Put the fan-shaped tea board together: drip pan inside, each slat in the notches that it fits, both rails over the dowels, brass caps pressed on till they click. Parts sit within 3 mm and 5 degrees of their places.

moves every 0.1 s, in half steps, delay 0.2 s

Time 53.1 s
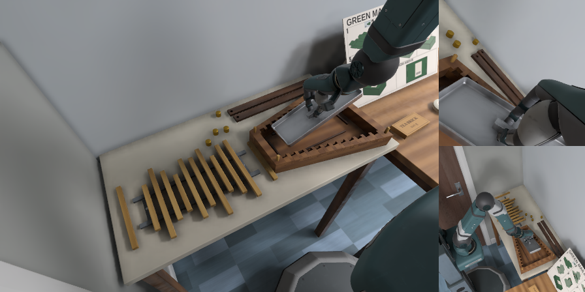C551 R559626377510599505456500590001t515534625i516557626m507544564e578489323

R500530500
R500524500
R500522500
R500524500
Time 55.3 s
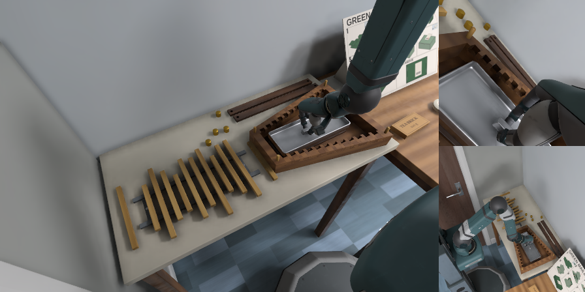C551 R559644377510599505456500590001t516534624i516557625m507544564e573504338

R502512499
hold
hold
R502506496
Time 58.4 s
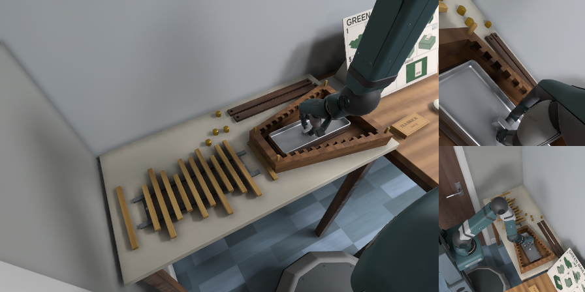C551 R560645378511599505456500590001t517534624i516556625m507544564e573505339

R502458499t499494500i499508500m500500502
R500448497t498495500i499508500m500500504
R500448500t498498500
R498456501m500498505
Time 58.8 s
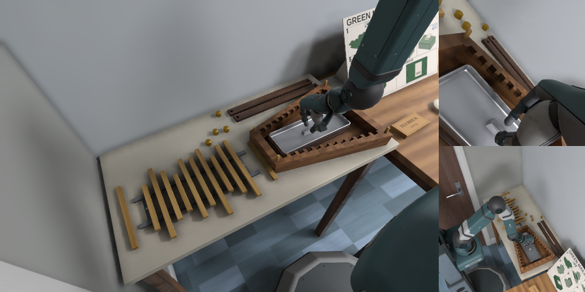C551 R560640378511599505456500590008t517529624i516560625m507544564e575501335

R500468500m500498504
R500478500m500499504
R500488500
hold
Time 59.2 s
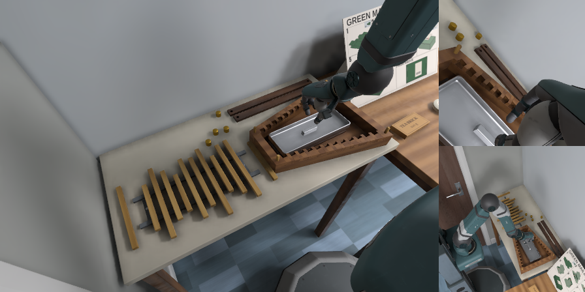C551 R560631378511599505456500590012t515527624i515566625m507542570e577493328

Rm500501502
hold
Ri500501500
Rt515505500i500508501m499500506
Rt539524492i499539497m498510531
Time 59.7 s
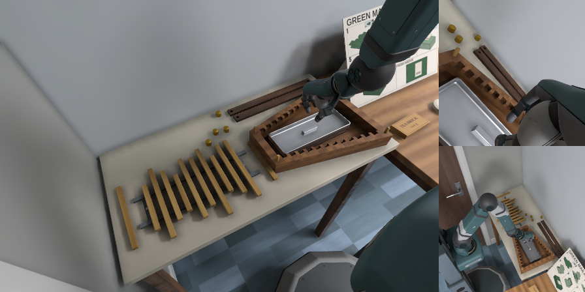C551 R560629377511599505456500590012t515527624i515566625m507543573e577492326

Rt549543477i505560485m496553551
Rt535556461i506558477m497597529
Rt503557456i509537477m500597495
Rt488538470i508518485m502559476
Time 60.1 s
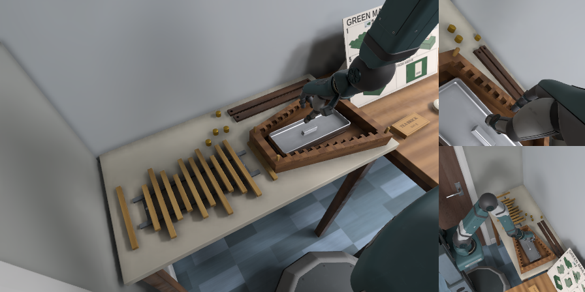C551 R560629378511599505456500590016t553547618i515603623m504554608e577492326

Rt490516488i505504496m502513491
Rt496501501i502479514m500492506
Rt501488512i498434517m500451521
Rt494478520i495408484m500407497
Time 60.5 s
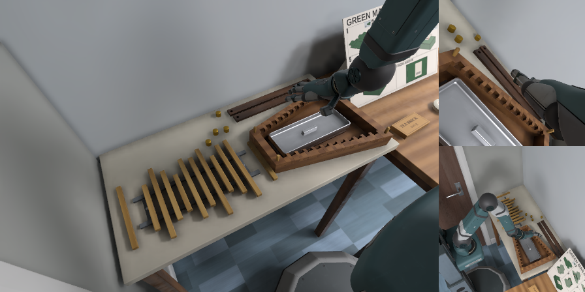C551 R560629378511599505456500590027t559602575i526640600m504649606e577492326

Rt481470522i495428452m501408456
Rt478475516i497468452m502444443
Rt484485507
Rt491493502i500500493
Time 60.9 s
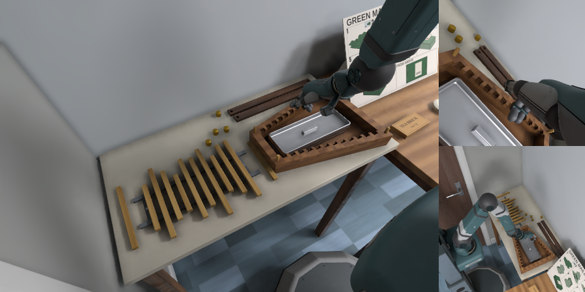C551 R560629378511599505456500590000t552582595i521546592m505554607e577492326

Rt497497500i500500495m500500493
Rt505497504i500501495m500498505
Rt502495507i500501497m500502510
Rt500495507m500502510
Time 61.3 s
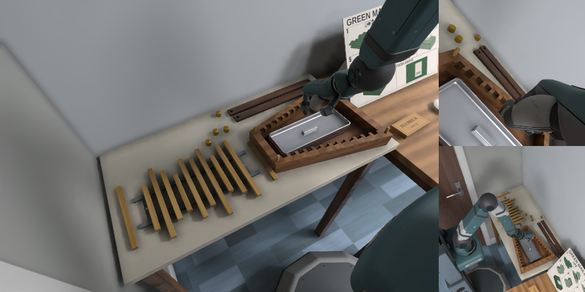C551 R560629378511599505456500590000t535567602i520541567m505539568e577492326

Rt497497505m500503510
Rt499498503m500501507
Rm500500506
Rt500499501m500499505
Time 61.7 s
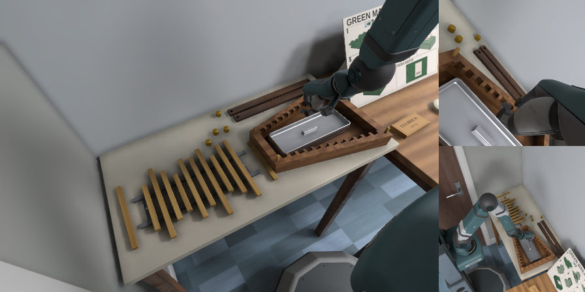C551 R560629378511599505456500590000t536562610i520542564m505540581e577492326

Rm500499505
Rm500499505
Rm500499505
Rm500499505
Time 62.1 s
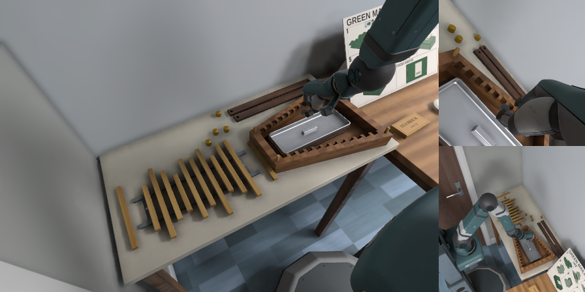C551 R560629378511599505456500590000t536561611i520542564m505540587e577492326

Rm500500505
Rm500500505
R499500498t500501499
R488500494497500502500m500500503
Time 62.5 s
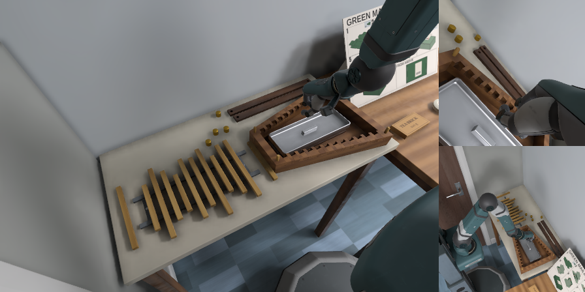C551 R560629378511599505456500590000t536560611i520542564m505539593e577492326

R472500485492500503500m500500503
R453500475485500503500m500500503
R435498463479500505500m500500503
R420498456475500506500m500500503
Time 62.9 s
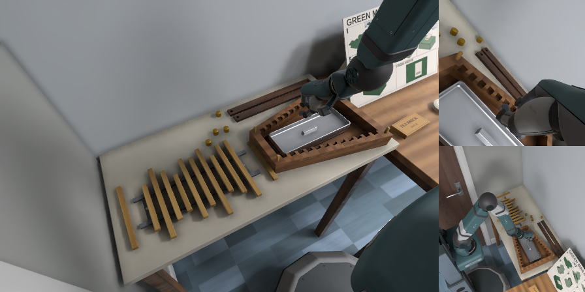C551 R557629376510599503456502590000t536561610i520542564m505539598e576492326

R411498450473500504500m500501503
R407498448472500502500m500501503
R405498449473502500500m500501503
R404502448473502497500m500501503
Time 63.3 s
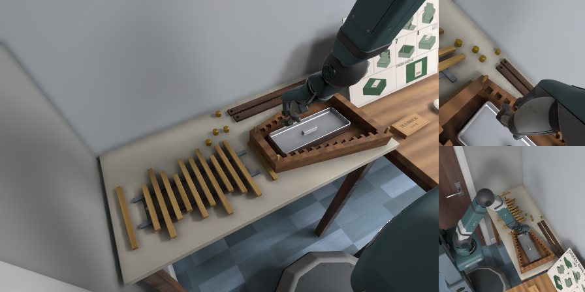C551 R542629367507599486455516588000t536561610i520542564m505539602e569491321

R404506448475504496500m500501503
R404512448475504493500m500501503
R406518447477504492500m500501503
R410524449480504489500m500501503
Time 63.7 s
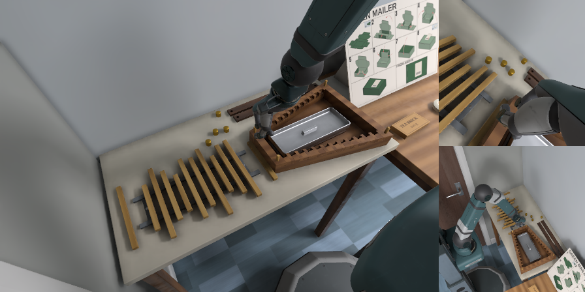C551 R520630354508593465458535584000t536561610i520542564m505540607e557494318

R418526453482504488500m500501503
R427526459485504489500m500501503
R439522465489504491500m499501503
R448520471493502493500m500501503
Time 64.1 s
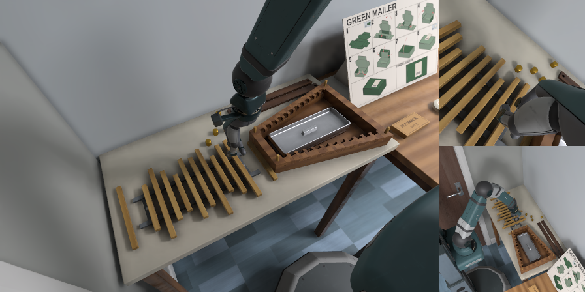C551 R502634344515586451464551578000t536561610i520542564m505542611e544502317

R454516474495502496500
R464512481m500500501
R476506487500500500500
R490502493
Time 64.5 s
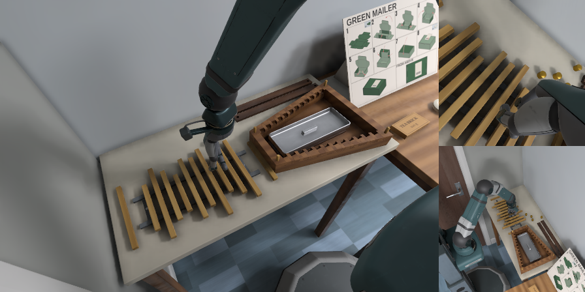C551 R493638338518583447468556576000t536561610i520542564m505543614e538507315

hold
R500500500
hold
R501502502
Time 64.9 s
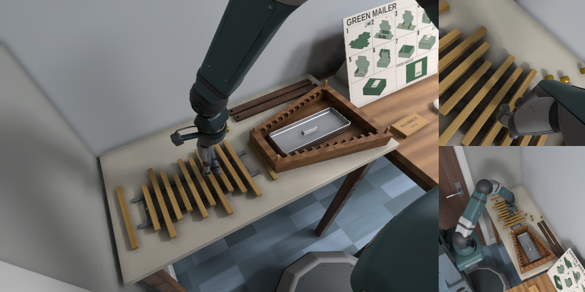C551 R489639336518583447468556576000t536561610i520542564m505543614e536508314

R500512500
R500522500
R500526500
R500524500
R500520500
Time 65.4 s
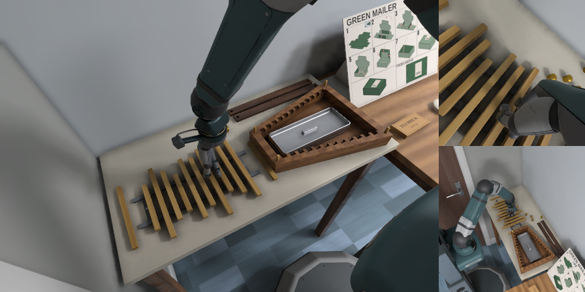C551 R489642336518583447468556576000t536561610i520542564m505543614e535510315

R500518500
R502518499
R500516500
hold
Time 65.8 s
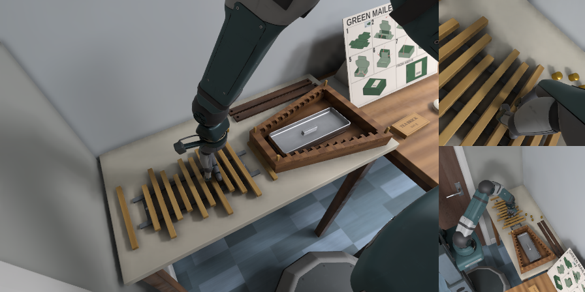C551 R489647336518583447468556576000t536561610i520542564m505543614e533513317

hold
hold
R503500500t494501500
hold
Rt494501500
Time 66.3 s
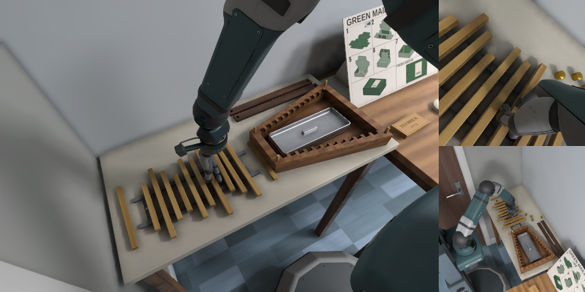C551 R489648336518583447468556576000t536561610i520542564m505543614e533514317

R500500500t495500500
Rt496497501
Rt497495502
Rt497494502m500501500
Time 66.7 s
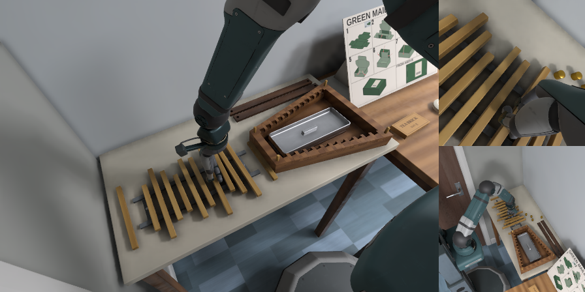C551 R490648336518583447468556576000t531561611i520542564m505543614e533514317

Rt498495502
Rt499497501
Rt500501499
hold
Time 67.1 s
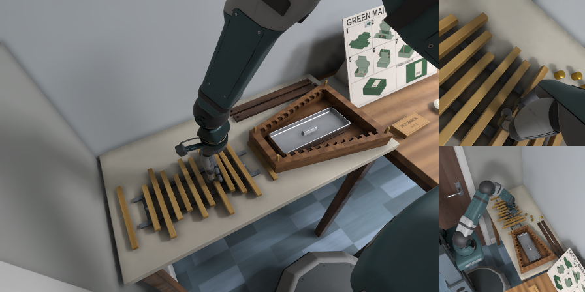C551 R490648336518583447468556576000t530557611i520542564m505543614e533514317

hold
Rt495502499m500499500
Rt495503499
Rt495504499m500499501
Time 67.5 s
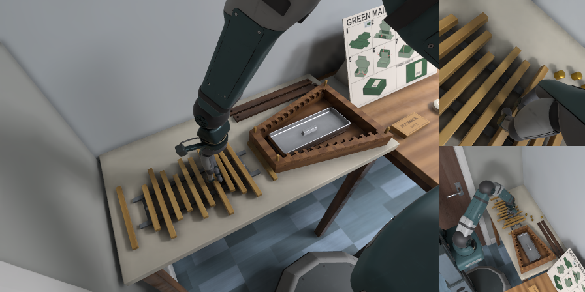C551 R490648336518583447468556576000t531558611i520542564m505543614e533514317

hold
Rt496503499
hold
hold
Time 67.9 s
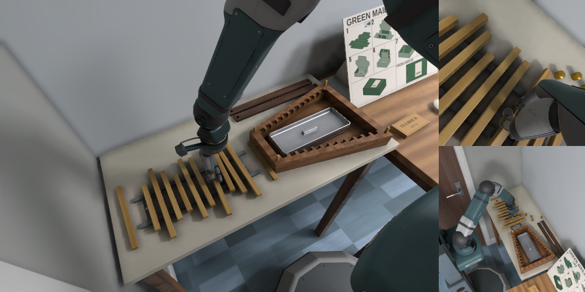C551 R490648336518583447468556576000t529559611i520542564m505543615e533514317

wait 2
R500492500
R500480500
R503468500
R507462503
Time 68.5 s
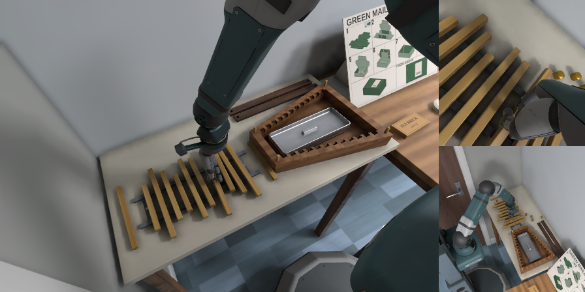C551 R490647336518583447468556576000t529560611i520542564m505543615e533514317

R520462511
R536464519
R558466530500498500500
R573466537
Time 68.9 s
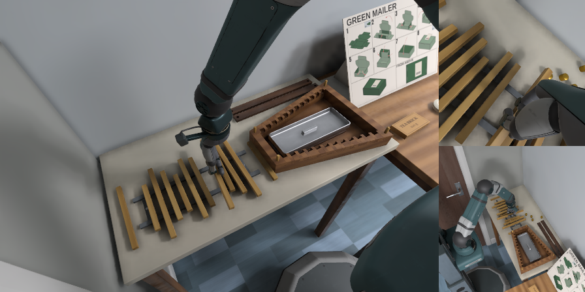C551 R492639338518583447468556576000t529560611i520542564m505543615e537508315

R581466541500498497500
R583470541500496497500
R583476541
R582484543
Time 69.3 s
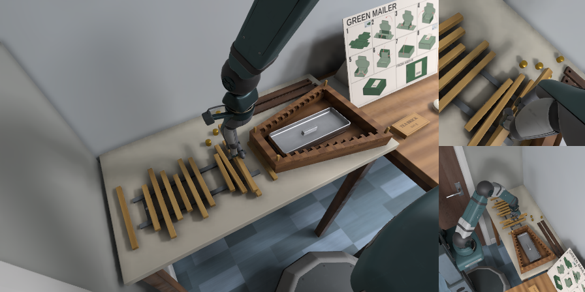C551 R508632345519583448467556576000t529560611i520542564m505543615e546501318

R584490543502498499500
R588496545
R594500549500498497500
R599502550500496497500
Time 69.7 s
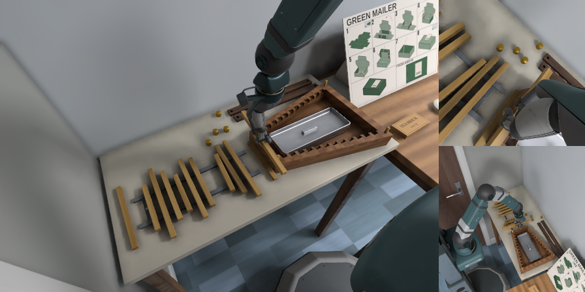C551 R525629354521583449466555576000t529560611i520542564m505543615e557496321

R600500551
R600500551502498499500
R600500551502498499500
R599500550500496497500
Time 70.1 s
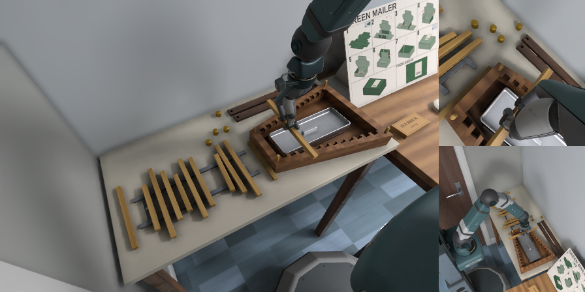C551 R546629365523583450466555576000t528560611i520542564m505543615e567496327

R599500550
R599500550
R597500551502498499500
R594500546502496499500
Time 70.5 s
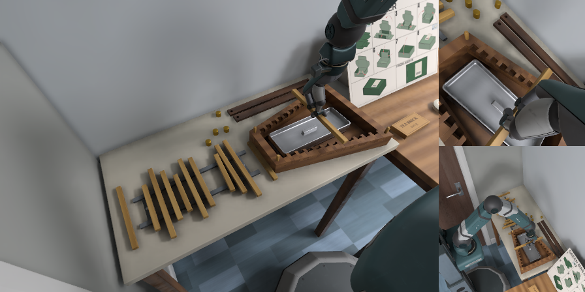C551 R567629376525583450465556575000t528560611i520542564m505543615e578497332

R582500540
R569502535
R551512527500498500500
R536524519
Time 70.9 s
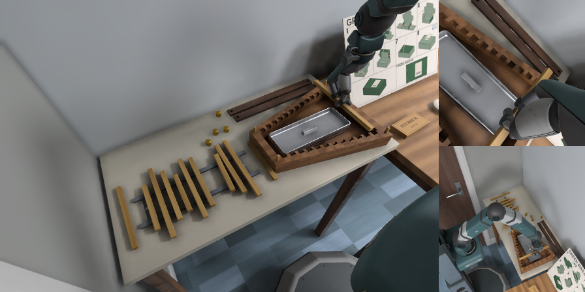C551 R585629385526583451465556575000t528560611i520542564m505543616e588499336

R519528509
R507524503
R500514500
hold
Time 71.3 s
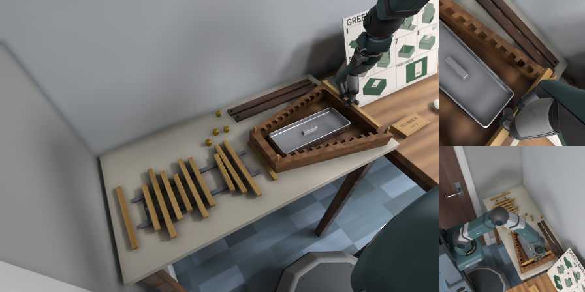C551 R592634388527583451464556575000t528560611i520542564m505543616e592503340

R500500500500500500500
hold
R500500500
R498504501
R498508501497500500500
R500510500
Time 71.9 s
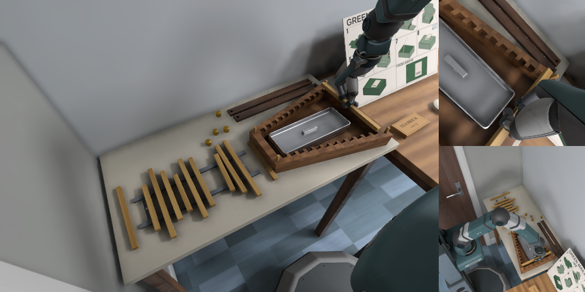C551 R592635388527583451464556575000t528560611i520542564m505543616e592505342

R500512500
R500510500
R500508500
R502504499
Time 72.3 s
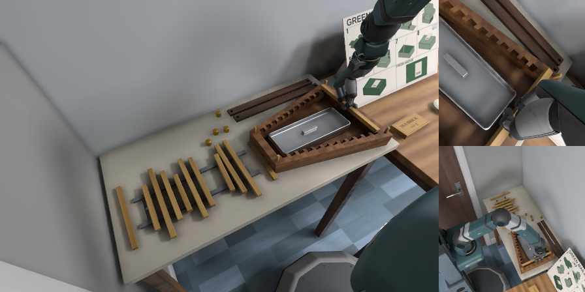C551 R592638388527582450464557574000t528560611i520542564m505543616e592506343

R502502496
R500502497497500500500
R500502500496500501500
R500502503
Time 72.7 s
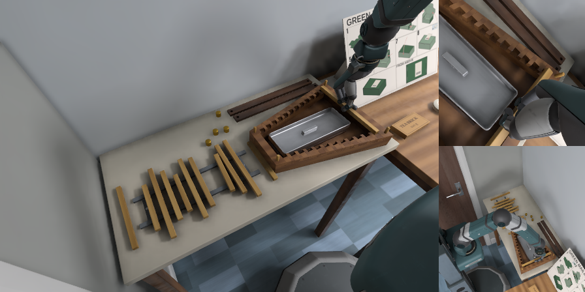C551 R592638388527582450464557574000t528560611i520542564m505543616e592507343

hold
R500502500
hold
hold
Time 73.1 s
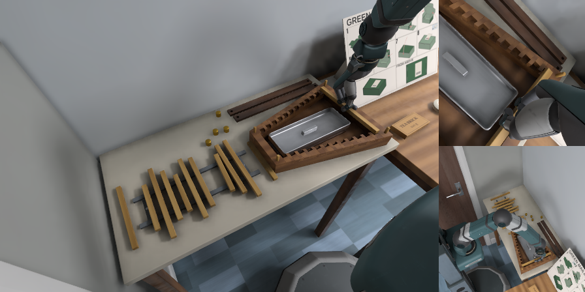C551 R592639388527581449464558573000t529560611i520542564m505543615e592507344

Rt504502498m500501498
hold
Rm500502499
Rt504502498
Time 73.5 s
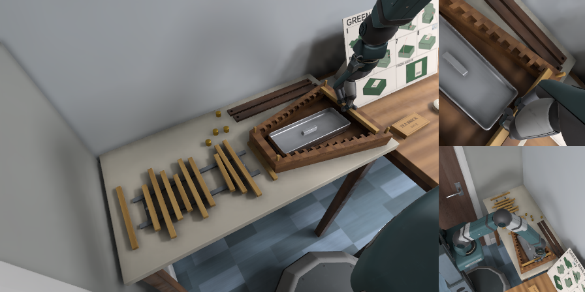C551 R592639388527581449464558573000t531560610i520542564m505543613e592508344

Rt503502499m500502502
Rt501502499m500502503
Rt499501500m500501503
hold
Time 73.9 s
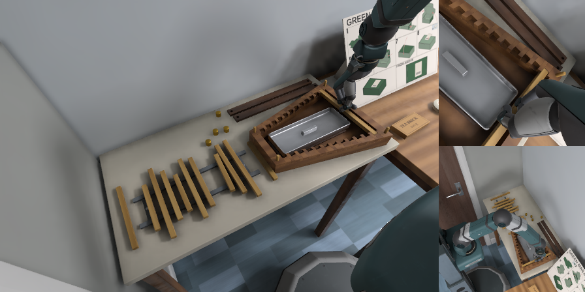C551 R592639388527581449464558573000t535561609i520542564m505543612e592508344

Rm500500502
hold
Rm500501501
Rm500501499
R500498500m500502499
R500484500m500503499
R495468496
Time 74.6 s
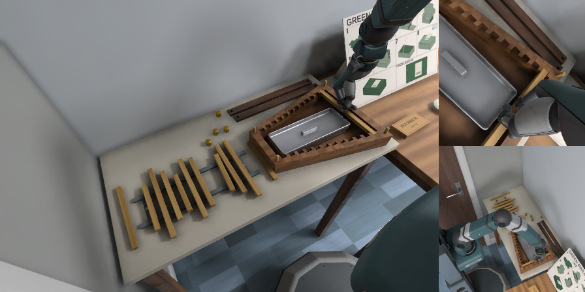C551 R592639388527581449464558573000t534562609i520542564m505542614e592508344

R476464487m500499500
R455470478
R431482468500502500500
R415494460
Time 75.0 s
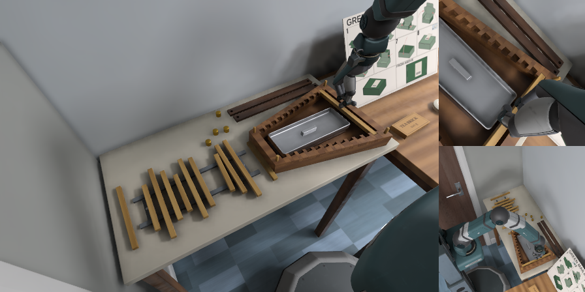C551 R589633386527581449464558573000t534562609i520542564m505544614e591504341

R406500454500502500500
R402500452500502500500
R401500450
R401500450501502502500
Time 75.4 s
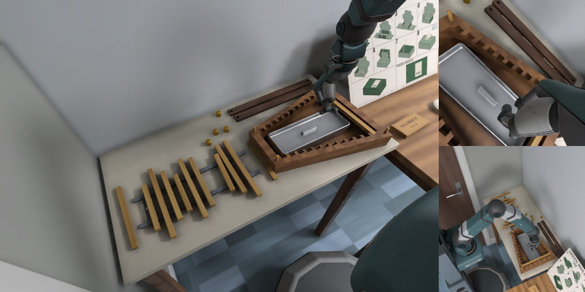C551 R568631377526582448465558574000t534562609i520542564m505543614e579499335

R399500451501504502500
R399500451
R399500451
R399500451501502502500
